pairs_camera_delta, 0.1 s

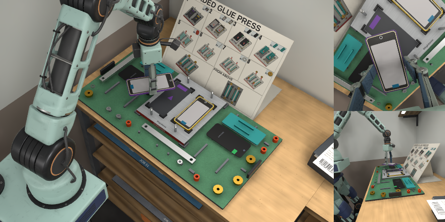R -55 -102 1403, -1 62 78, 22 76 -61, 73. Base. Camera 1137, 1 -62 -78

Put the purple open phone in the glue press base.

position x=+35 y=+7 z=+0 rotation rx=+0.1 ry=-11.4 rz=-14.3 grip=-8 | base forward=+0 left=+0 turn_left=+0.0
